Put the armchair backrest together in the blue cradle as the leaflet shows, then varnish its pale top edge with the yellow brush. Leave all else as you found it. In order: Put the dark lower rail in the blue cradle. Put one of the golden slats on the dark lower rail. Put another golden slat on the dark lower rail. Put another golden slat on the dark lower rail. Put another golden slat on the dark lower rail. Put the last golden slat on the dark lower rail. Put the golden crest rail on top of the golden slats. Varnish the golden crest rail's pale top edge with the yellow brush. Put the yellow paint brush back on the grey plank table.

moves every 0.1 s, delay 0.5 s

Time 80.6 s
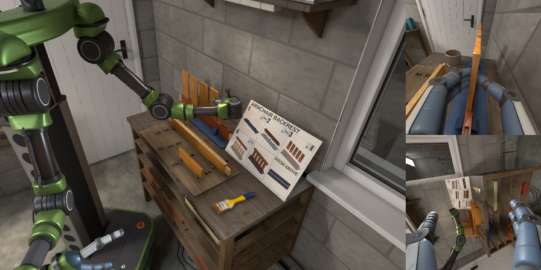C536 R438669350575535556468593484126t500425646i512574647m488574647e372677400 L517672571442529576579500561003t500511644i512491646m488490646e450655526

L499501501t500501500i500499500m500499500
Lt500503500i500497500m500497500
Lt500503499i500497499m500497499
Lt500503500i500496500m500496500
Li500495500
Lt500502500m500497500
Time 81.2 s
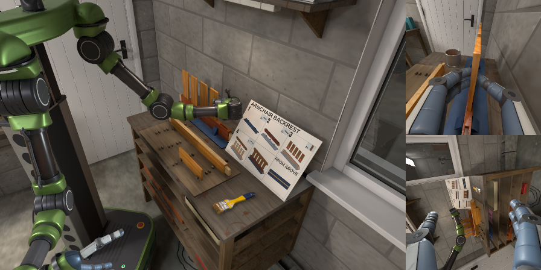C536 R438669350575535556468593484126t500425646i512574647m488574647e372677400 L517672571442529576579500561005t500512645i512490647m488489647e450655526

L503497496t500504500i500496500m500496500
L509494487t500503501
L510492477496501498500
L503494469491501494500t500501501
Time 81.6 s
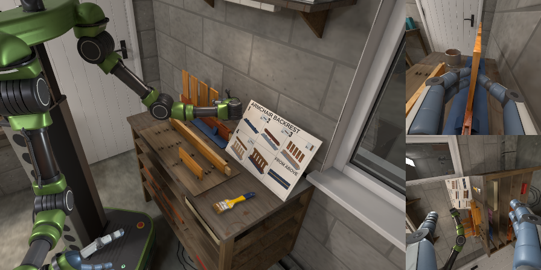C536 R438669350575535556468593484126t500425646i512574647m488574647e372677400 L517672571442530576579500561012t500515645i512486646m488486646e450655526

L492497467486501490500
L483500468483501487500
L478502471482501486500
L477503472482501486500
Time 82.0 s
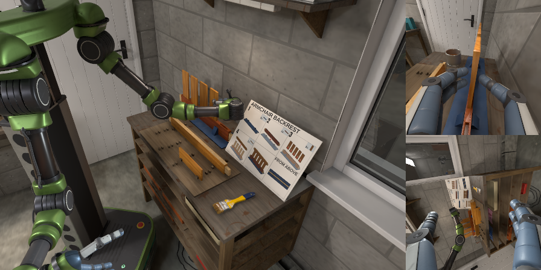C536 R438669350575535556468593484126t500425646i512574647m488574647e372677400 L519671569442530576579500561019t500519645i512482647m488482646e451653525

L477503472481501486500
L477503472481501487500
L477503473481501487500
L476504473481501487500
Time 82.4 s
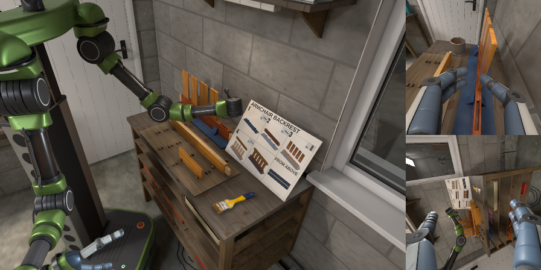C536 R438669350575535556468593484126t500425646i512574647m488574647e372677400 L517671557448548570580500559021t500519646i512482647m488482646e449655521

L476504473482501486500
L476504473481501486500
L477504473481501487500
L477504473481500487500
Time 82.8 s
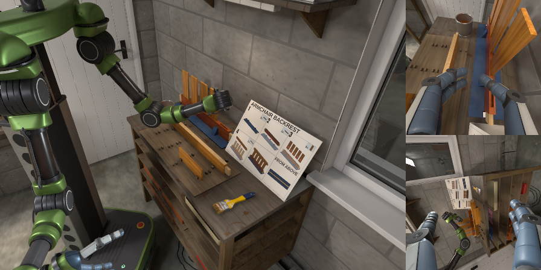C536 R438669350575535556468593484126t500425646i512574647m488574647e372677400 L510673546460571558581499558021t500519646i512482647m488481646e439662520

L477505473481500487500
L477505474481501487500
L476505474481501487500
L476505473481501486500
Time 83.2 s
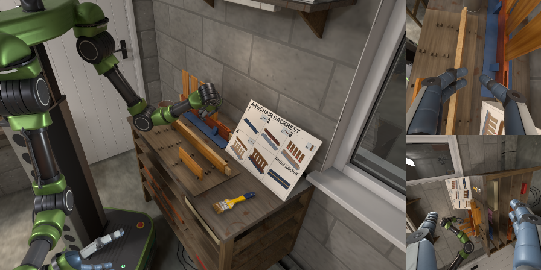C536 R438669350575535556468593484126t500425646i512574647m488574647e372677400 L502675536475588540582498557021t500519646i512482647m488481646e430668521

L476505473481501486500
L476505473481501486500
L477505474481501487500
L477505474481501487500
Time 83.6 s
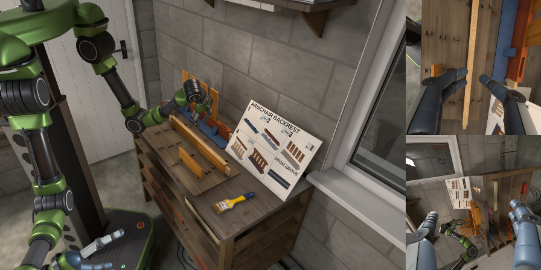C536 R438669350575535556468593484126t500425646i512574647m488574647e372677400 L495677526490598520582497556021t500519646i512482647m488481646e420673522

L477507474481501486500
L477509473481502486500
L478518476483502487500
L482531480486501490500
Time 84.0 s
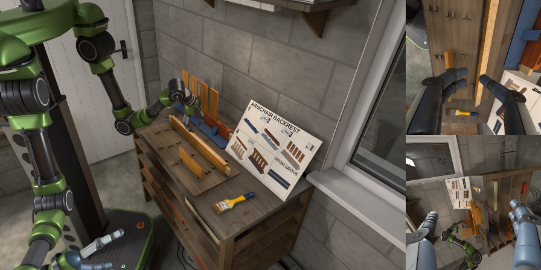C536 R438669350575535556468593484126t500425646i512574647m488574647e372677400 L488679515508600498582495556021t500519646i512482647m488481646e406677525

L487538487489500493500
L492536493
L496525498
L498514500
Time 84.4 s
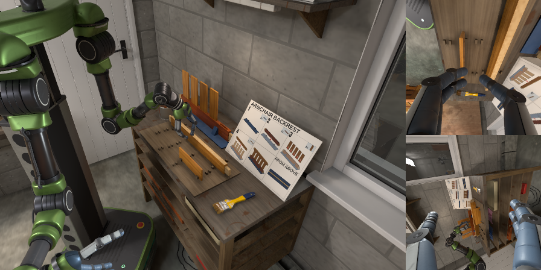C536 R438669350575535556468593484126t500425646i512574647m488574647e373677400 L480682505524594476583494556021t500519646i512482647m488481646e388679531

hold
L500501501500500499500
hold
hold
